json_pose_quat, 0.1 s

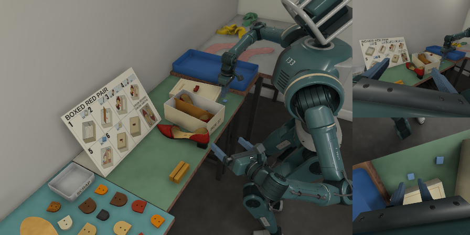R 362 -212 58, 0 0 -100, 34 94 0, 34. L 305 380 264, 68 -73 -7, -73 -64 -24, 110. Base. Camera 301 1042 924, 20 -74 -64, -97 -24 -3
{"right": {"position": [0.362, -0.212, 0.058], "rotation": [0.000, 0.173, 0.985, -0.002], "gripper": 0.034}, "left": {"position": [0.305, 0.380, 0.264], "rotation": [0.195, 0.629, -0.374, 0.653], "gripper": 0.110}, "base": [0.000, 0.000, 0.000]}

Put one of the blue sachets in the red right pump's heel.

{"right": {"position": [0.360, -0.213, 0.047]}, "left": {"position": [0.305, 0.381, 0.264]}}
